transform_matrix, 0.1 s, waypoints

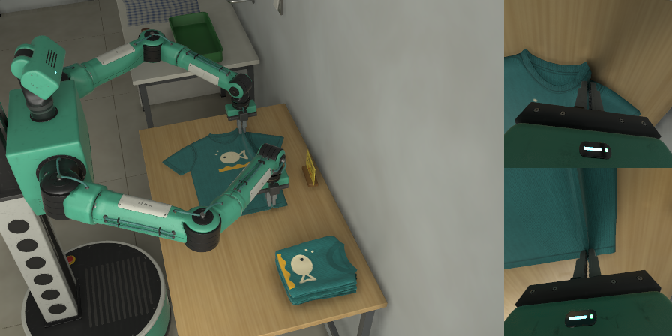R 697 -190 27, 0 0 -100, 100 -1 0, 4. L 699 204 27, 0 0 -100, 100 0 0, 5. Base. Camera 319 -1431 1438, 18 70 -69, 96 -27 -3
right matrix: 0.005 1.000 0.003 0.697 1.000 -0.005 -0.001 -0.190 0.000 0.003 -1.000 0.027; gripper: 0.004
left matrix: 0.000 1.000 -0.002 0.699 1.000 0.000 -0.001 0.204 -0.001 -0.002 -1.000 0.027; gripper: 0.005
base: 0.000 0.000 0.000

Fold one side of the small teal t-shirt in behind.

right matrix: 0.004 1.000 -0.001 0.697 1.000 -0.004 0.009 -0.190 0.009 -0.001 -1.000 0.040; gripper: 0.006
left matrix: 0.000 1.000 0.005 0.699 1.000 0.000 -0.002 0.204 -0.002 0.005 -1.000 0.040; gripper: 0.006
base: 0.000 -0.001 -0.001
